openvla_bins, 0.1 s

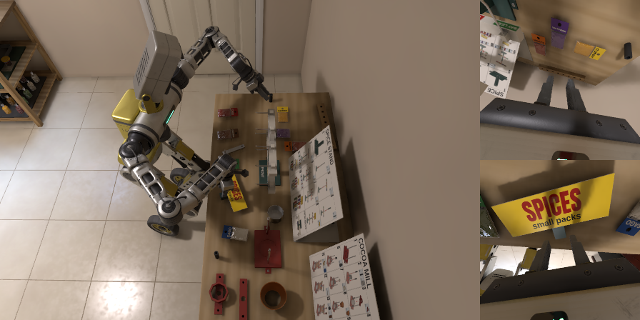R -77 134 1507, -13 59 80, 33 79 -52, 38. L 127 -306 1606, 64 57 52, 11 -74 67, 26. Base. Camera 1402, -4 -54 -84

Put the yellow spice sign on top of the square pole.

128 130 131 128 128 128 88 128 128 128 128 128 128 60 128 128 128
